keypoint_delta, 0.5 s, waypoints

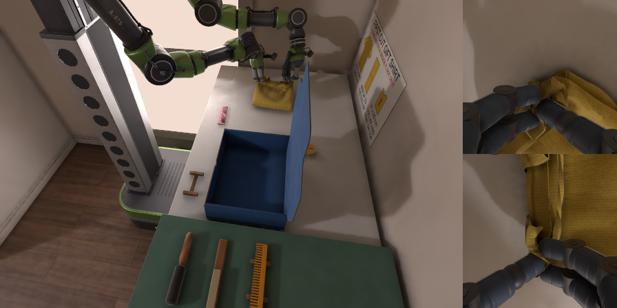R 123 674 1017, 25 96 15, -20 20 -96, 0, tips 0 -5 142, 12 8 145, -12 6 144. L 240 677 1002, -14 99 0, 34 5 -94, 0, tips 0 6 141, 12 -8 144, -12 -7 144. Base. Camera 730, -1 76 65, 100 2 0

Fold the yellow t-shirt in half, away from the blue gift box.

R501516510501499501501499501t500517491i500483492m500486493 L502516510500499501500499501t500484491i500514493m500514493 B500500500
